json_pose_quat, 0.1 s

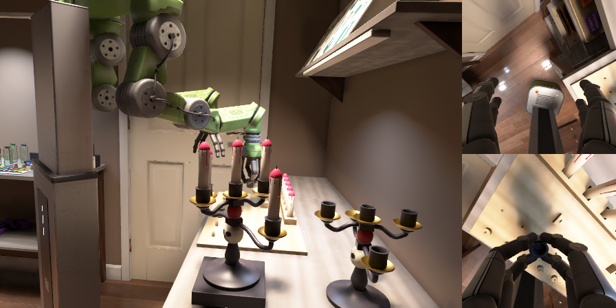R 506 -149 911, 1 0 -100, -5 -100 0, 3, tips 19 -10 146, 18 9 146, -18 10 146, -18 -10 146. L 546 181 966, 0 0 -100, 17 -99 0, 126, tips 18 74 147, 18 -74 147, -18 -74 147, -18 74 147. Base. Camera -342 -1008 1217, 64 75 -17, 76 -65 4
{"right": {"position": [0.506, -0.149, 0.911], "rotation": [0.000, -1.000, 0.025, -0.005], "gripper": 0.003, "thumb": [0.019, -0.010, 0.146], "index": [0.018, 0.009, 0.146], "middle": [-0.018, 0.010, 0.146], "ring": [-0.018, -0.010, 0.146]}, "left": {"position": [0.546, 0.181, 0.966], "rotation": [0.001, -0.996, -0.086, 0.001], "gripper": 0.126, "thumb": [0.018, 0.074, 0.147], "index": [0.018, -0.074, 0.147], "middle": [-0.018, -0.074, 0.147], "ring": [-0.018, 0.074, 0.147]}, "base": [0.000, 0.000, 0.000]}

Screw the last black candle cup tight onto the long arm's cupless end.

{"right": {"position": [0.499, -0.191, 0.940], "rotation": [0.000, -0.992, -0.127, 0.000], "gripper": 0.000, "thumb": [0.019, -0.007, 0.145], "index": [0.018, 0.005, 0.144], "middle": [-0.018, 0.007, 0.145], "ring": [-0.018, -0.006, 0.144]}, "left": {"position": [0.546, 0.181, 0.965], "rotation": [0.001, -0.996, -0.086, 0.000]}}
